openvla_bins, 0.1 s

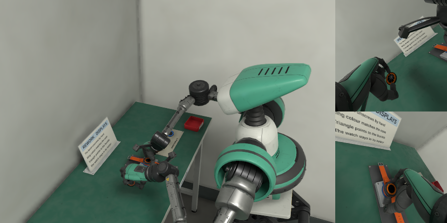R -89 233 1515, -3 85 53, -40 -49 77, 31, tips 16 16 108, 16 78 108, 6 45 63, -10 43 56, -22 42 51. L -147 280 1281, -34 70 63, 85 52 -11, 21, tips 16 -22 107, 17 -70 108, 6 -45 63, -10 -43 56, -22 -42 50. Base. Camera 1048, 1 -84 -54

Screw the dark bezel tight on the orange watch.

128 128 128 129 96 108 85 128 128 128 127 128 129 128 128 130 128 127 130 128 128 130 128 128 128 128 128 128 15 128 128 128 128 128 128 128 128 128 128 128 128 128 128 128 128 128 128
